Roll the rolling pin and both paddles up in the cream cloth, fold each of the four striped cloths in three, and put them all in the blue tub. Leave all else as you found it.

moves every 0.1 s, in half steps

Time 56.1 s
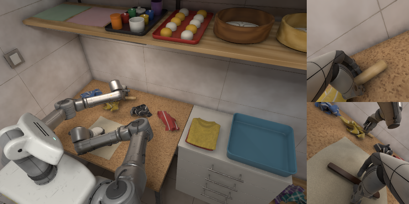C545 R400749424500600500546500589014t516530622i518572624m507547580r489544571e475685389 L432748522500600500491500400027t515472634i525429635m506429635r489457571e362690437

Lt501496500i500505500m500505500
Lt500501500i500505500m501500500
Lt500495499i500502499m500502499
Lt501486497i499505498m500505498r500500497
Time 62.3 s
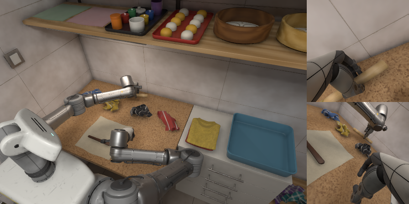C545 R451724400500600500513500599014t516530622i518572624m507547580r489544571e530697353 L455736515500600500487500401021t515470634i526432635m508432635r489453560e379680437

R499450498e502454499 L498450497e509454500
R499460498e504456495 L499460498e511458496
R499476498e504468491 L499474498e511468496
hold
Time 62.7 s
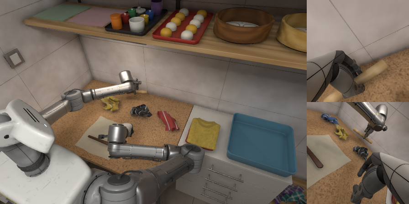C545 R451714400500600500513500599014t516530622i518572624m507547580r489544571e530688352 L455726515500600500487500401021t515470634i526432635m508432635r489453560e379671436

hold
hold
hold
hold
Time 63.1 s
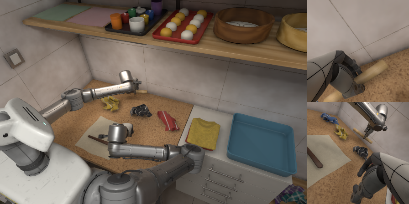C545 R451715400500600500513500599014t516530622i518572624m507547580r489544571e530688352 L455726515500600499487500401021t515470634i526432635m508432635r489453560e379671436

L491494484500502500500
L483496470500504500500
L473498456500506500500
L467500445500508500500
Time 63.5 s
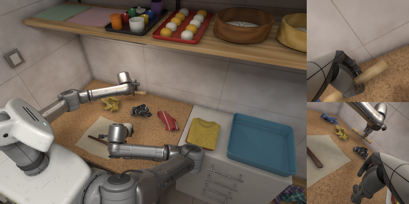C545 R451715400500600500513500599014t516530622i518572624m507547580r489544571e530688352 L452726510500600500485500401021t515470634i526432635m508432635r489453560e371673437

L463498438500508500500
L462498432500508500500
L460498429500510500500e431512496
L459500427498510501500e433508495
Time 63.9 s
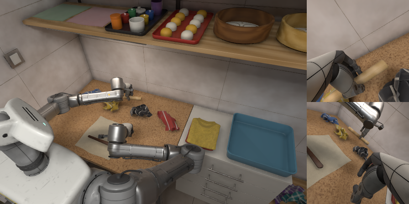C545 R451714400500600500513500599014t516530622i518572624m507547580r489544571e530688352 L446726499501600501479501402021t515470634i526432635m508432635r489453560e356677436

L459500427498508501500e438508492
L460502429498508501500e443510489
L460500429498508501500e445508488
L459502427497508502500e446506487
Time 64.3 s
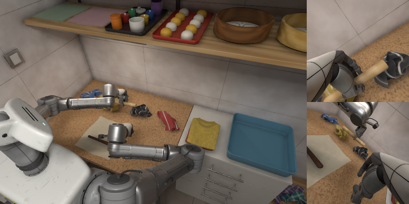C545 R451714400500600500513500599014t516530622i518572624m507547580r489544571e530688352 L436726483501600501473501404021t515470634i526432635m508432635r489453560e342679434

L458504422495508503500e448506486
L457504421495508503500e450506485
L456508419492508502500e449504483
R501498497 L455510417490508503500
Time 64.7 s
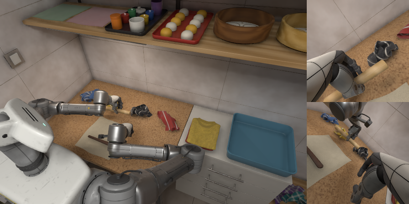C545 R451714400500600500513500599014t516530622i518572624m507547580r489544571e530688352 L427728467500600498467498405021t515470634i526432635m508432635r489453560e330680430

L454512416491508505500
L455514417491508505500
L459516420490508503500
L459516424489506504500e462500482
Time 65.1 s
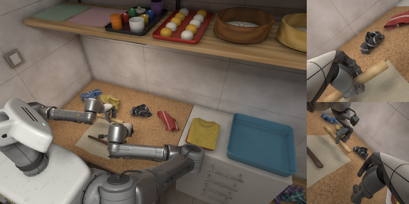C545 R451714400500600500513500599014t516530622i518572624m507547580r489544571e530688352 L418731450497600493462493408021t515470634i526432635m508432635r489453560e320682425

L462518429491506505500e468500484
L468518435491506505500e472502484
L473518444e478508482
L478518453495502503500
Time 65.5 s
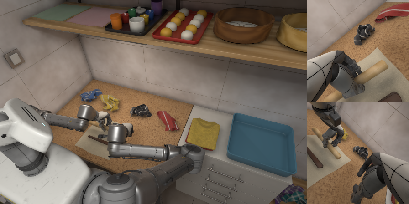C545 R451714400500600500513500599014t516530622i518572624m507547580r489544571e530688352 L411735437495599488459487410021t515470634i526432635m508432635r489453560e314683421

L483522461
L486522467
L489524472
L492526477
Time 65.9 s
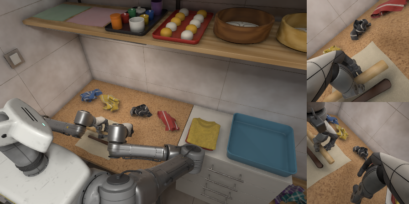C545 R451714400500600500513500599014t516530622i518572624m507547580r489544571e530688352 L408739431494599487459485410021t515470634i526432635m508432635r489453560e311686418

L496526484
L497522490
L499516494
L499512498
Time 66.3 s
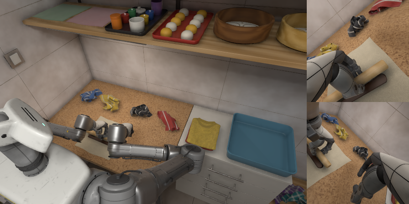C545 R451714400500600500513500599014t516530622i518572624m507547580r489544571e530688352 L407745428494599487459485410021t515470634i526432635m508432635r489453560e310689415

L499508498
L501506497
hold
hold
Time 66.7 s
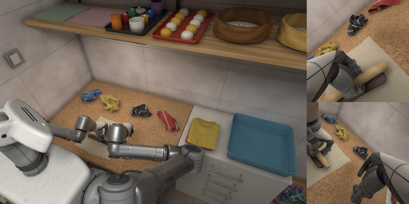C545 R451714400500600500513500599014t516530622i518572624m507547580r489544571e530688352 L407746428494599487459485410021t515470634i526432635m508432635r489453560e310690415

hold
hold
hold
L502498499
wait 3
Lt503488497i499506498m499506498
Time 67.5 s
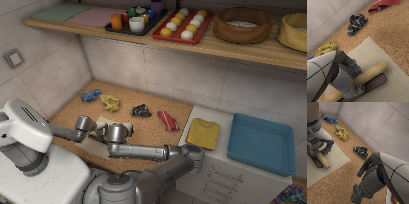C545 R451714400500600500513500599014t516530622i518572624m507547580r489544571e530688352 L407746428494599487459485410021t515470634i526432635m508432635r489453560e310690415

Lt500499500i500501500m500501500
Lt500501500i500499500m500499500
hold
Lt500500499i500499500m500499500
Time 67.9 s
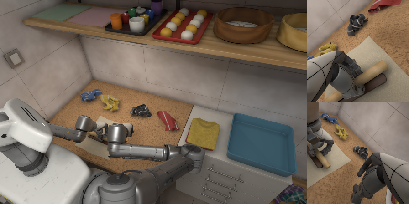C545 R451714400500600500513500599014t516530622i518572624m507547580r489544571e530688352 L407746428494599487459485410025t515472634i526431636m508430635r489453560e310690415

Li500499500m500499500
Lt499504500i500495500m500495500
Li499494499r500502505
Lt500503501i499496500m499496500r500503507
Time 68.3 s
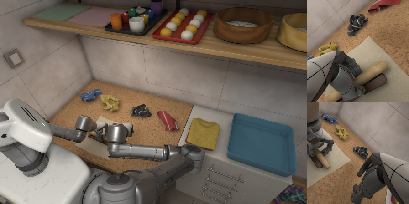C545 R451714400500600500513500599014t516530622i518572624m507547580r489544571e530688352 L407746428494599487459485410033t514475634i526426635m508426636r489455563e310690415

Lt500499500r500503507
Lr500501506
hold
hold
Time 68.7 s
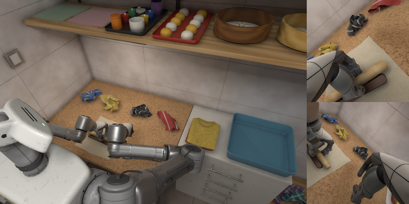C545 R451714400500600500513500599014t516530622i518572624m507547580r489544571e530688352 L407746428494599487459485410033t515474634i525425636m507425636r489456570e310690415

Lr500500501
hold
Lr500500501
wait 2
Rt500499501i500501501m500500501
Rt498493507i499510508m499501511
Rt495479512i502524512m498515537
Rt494467510i506533509m498543550
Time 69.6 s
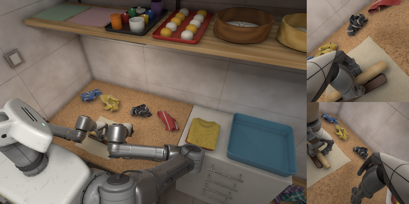C545 R451714400500600500513500599029t514521630i517585633m506548595r489544571e530688352 L407746428494599487459485410033t515474634i525425636m507425636r489456571e310690415

Rt495470504i505526503m499556541
Ri506514499m502548518
Rt499491498i504505499m502527503
Rm502512499
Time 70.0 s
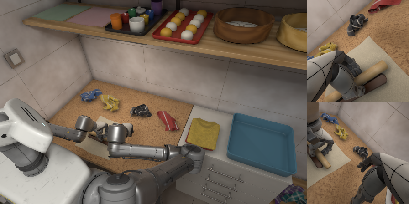C545 R451714400500600500513500599099t509493634i524611635m506605636r489544571e530688352 L407746428494599487459485410033t515474634i525425636m507425636r489456571e310690415

hold
R500500500t501504501i500496501m500495500 Lt499503500i500496500m500497500
R502500503t501508501i500492500m500490500 L501494497
R502502508t502511500i500490500m500488500 L501488497m500497500
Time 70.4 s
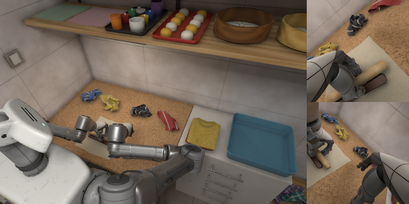C545 R451715400500600500513500599097t509494634i525607636m507607635r489544571e530688352 L407746428494599487459485410037t514476634i525422636m507423636r489456571e310690415

R502504512t502510500i500490499m500489500 L501484497
R502508515t502509500i500491500m500490500 L501482497
R499510519t502509500i500490500m500489500 L499480498502500499500
R494512522t502510500i500490500m500489500 L500478500e499484510
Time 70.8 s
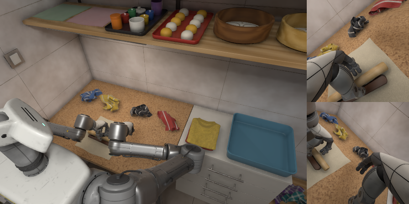C545 R451716404500600500513500599071t511507634i525594635m507593635r489544571e530688352 L407743428494599487459486410039t514477634i525421636m507421636r489456571e310689416

R492514523t502511500i500489500m500489500 L500476500502500499500
R490514522t502511500i500489500m500490500 L500476500502500499500
R488516523t502510500i500495500m500495500 L496476500502502499500
R482518524501502502500t500503500i500495500m500496500 L488476507503504498500
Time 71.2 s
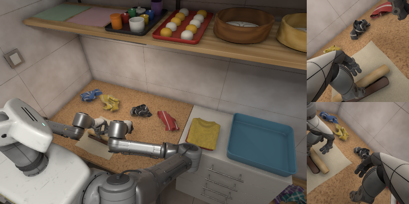C545 R449719409500600500513500599047t513518634i525582635m507581635r489544571e527689354 L407739428495599488459487410039t514477634i525421636m507421636r489456571e309686417

R476520527501504502500t500502500 L478476517505506497500
R472520527500504500500i500499500 L465478524507508496500
R470520528500506500500t500506499i500497499m500497499r500500498e468506525 L461478529508510498500
R472518523t500502500i500499500m500501500r500500501 L463480528508510498500
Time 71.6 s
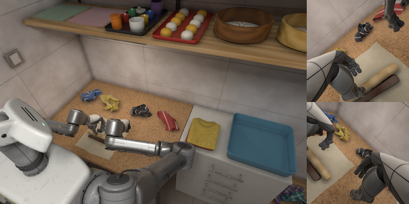C545 R444724415500600499515501599041t514522634i525580635m507578635r489544571e521691359 L402734433496600492454491412039t514477634i525421636m507421636r489456571e301678415

R478516517503504501500t500502500i500498500m500499500r500499500 L471486521505508497500
R487510510t500498501i500501501m500501501r500500501 L480490514
L491494505502502499500
R499498498500500500500t500499500m500501500
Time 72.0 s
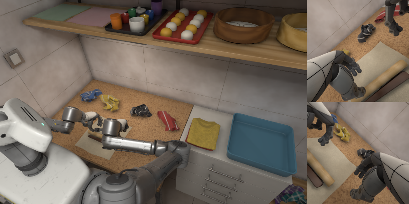C545 R440727419500600500518500598040t514523634i525579636m507578636r489544571e517693361 L396732437498600495449495414039t514477634i525421636m507421636r489456571e296673413

R501498497
hold
L501498497
hold
R503500498
hold
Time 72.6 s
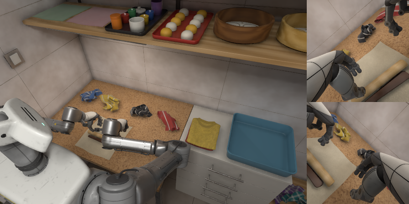C545 R440727419500600500518500598040t514523634i525579636m507579635r489544571e517693361 L396732437498600496449495414039t514477634i525421636m507421636r489456571e295673413

hold
hold
B496500500
B484500500
B468499501
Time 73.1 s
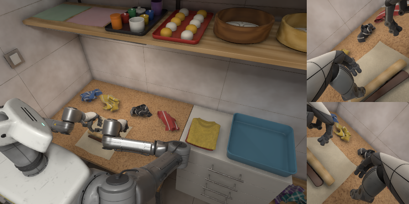C545 R440727418500600500518500598040t514523634i525579636m507579635r489544571e516693359 L396732437497600495449495414039t514477634i525421636m507421636r489456571e294673411

B454499501
B447499501
B448499501
R503500501 B457499501
